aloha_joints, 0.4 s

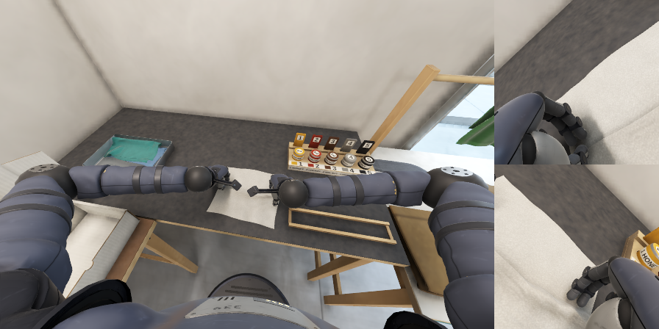R joints 73 34 -104 121 -153 79 -84, 456 -69 875, 2 1 -100, 100 6 2, 43, tips 15 10 124, 24 69 125, 6 69 125, -10 40 66, -21 39 60. L joints 65 47 -94 121 26 -69 80, 480 132 873, 2 0 -100, -99 13 -2, 6, tips 17 -42 120, 23 -63 124, 6 -63 122, -10 -40 63, -21 -39 57. Torso joints 729. Base. Head 5 50. Camera 127 7 1436, 64 6 -76, 9 -100 0
[1.143, 0.823, -1.646, 2.111, 0.449, -1.209, 1.392, 0.07, 0.017, -0.042, 0.120, 0.023, -0.063, 0.124, 0.006, -0.063, 0.122, -0.010, -0.040, 0.063, -0.021, -0.039, 0.057, 1.277, 0.592, -1.820, 2.119, -2.678, 1.383, -1.460, 0.45, 0.015, 0.010, 0.124, 0.024, 0.069, 0.125, 0.006, 0.069, 0.125, -0.010, 0.040, 0.066, -0.021, 0.039, 0.060, 0.729, 0.000, 0.000, 0.000, 0.086, 0.871]

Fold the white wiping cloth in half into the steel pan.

[1.142, 0.819, -1.645, 2.101, 0.449, -1.204, 1.389, 0.01, 0.016, -0.045, 0.119, 0.023, -0.059, 0.123, 0.006, -0.059, 0.122, -0.010, -0.040, 0.058, -0.021, -0.040, 0.053, 1.276, 0.589, -1.820, 2.107, -2.684, 1.377, -1.461, 0.21, 0.015, 0.025, 0.124, 0.024, 0.065, 0.125, 0.006, 0.065, 0.125, -0.010, 0.040, 0.066, -0.021, 0.039, 0.060, 0.728, 0.000, 0.000, 0.000, 0.088, 0.872]
